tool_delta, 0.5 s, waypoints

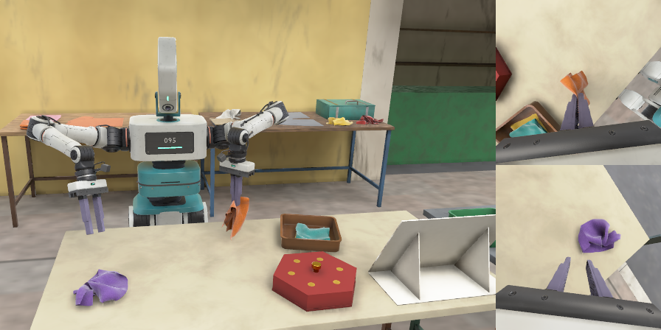R -487 676 1368, 23 91 -36, -49 -22 -85, 39. L -23 649 1587, 0 100 0, -84 0 54, 3. Base. Camera 1606, 1 30 95, 100 -4 0

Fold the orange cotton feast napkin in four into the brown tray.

R499499500500500500500 L451460500500500475498
